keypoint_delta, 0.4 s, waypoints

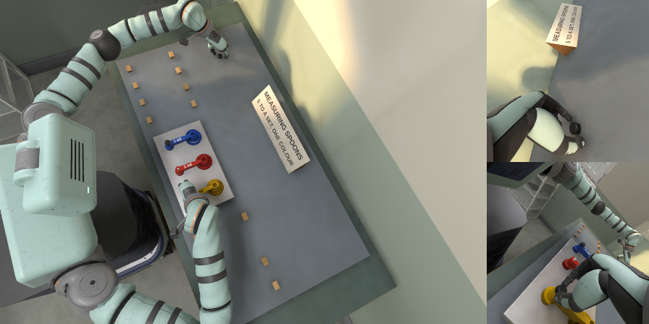R -102 824 143, -2 100 1, -42 -2 91, 5, tips 12 27 104, 13 53 105, 5 38 53. L -24 873 698, 6 98 16, -94 0 35, 19, tips 13 -17 104, 13 -61 105, 5 -36 62. Base. Camera 898, 7 95 29, 100 -8 0

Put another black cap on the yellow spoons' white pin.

R500500500502500496498500504t500497500i500503500m500500500 L500500500t500500500i500500500m500499500 B500500500
